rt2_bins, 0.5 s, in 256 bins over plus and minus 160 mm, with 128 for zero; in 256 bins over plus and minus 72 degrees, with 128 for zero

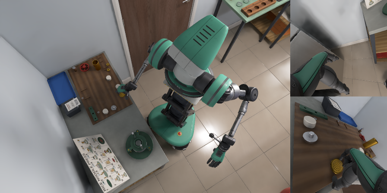R 256 -425 17, 0 -1 -100, 43 -90 1, 38, tips 15 9 116, 15 80 116, 6 43 73, -10 40 64, -21 39 58. L 225 442 120, -1 -1 -100, -98 -18 1, 96, tips 15 12 123, 21 -101 126, 4 -106 126, -13 -107 122, -28 -104 102. Base. Camera 599 243 1609, -26 -29 -92, -65 76 -5

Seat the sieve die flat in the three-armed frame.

0 128 128 138 128 128 128 140 128 128 128 128 131 129 128 128 129 128 128 129 128 128 128 128 128 128 128 128 128 0 128 128 128 128 128 128 128 128 128 128 128 128 128 128 128 128 128 128
